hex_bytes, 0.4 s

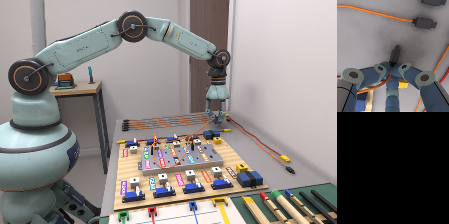R 197 331 877, 1 100 -8, 98 -3 -19, 0, tips 0 -9 147, 3 2 147, -10 5 148. Base. Camera 367, -1 31 95, 100 4 0

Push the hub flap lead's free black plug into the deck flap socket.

7F780776B813808800FFF800800800800800800800800800800800800
